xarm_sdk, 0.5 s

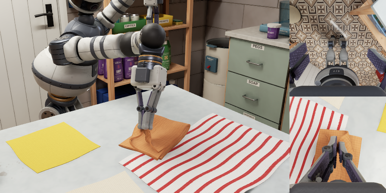R 417 -638 69, -2 -49 -87, -95 27 -13, 3. L 344 -8 196, 0 0 -100, 0 -100 0, 120. Camera 543 -1384 451, -15 91 -38, 99 16 -1
right.set_servo_cartesian([416.8, -637.9, 68.7, -171.6, -28.1, -110.0])
right.set_gripper_position(23)
left.set_servo_cartesian([343.7, -8.0, 196.0, 180.0, -0.1, 0.1])
left.set_gripper_position(850)

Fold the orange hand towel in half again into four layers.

right.set_servo_cartesian([417.1, -638.3, 65.2, -171.5, -27.9, -109.8])
right.set_gripper_position(0)
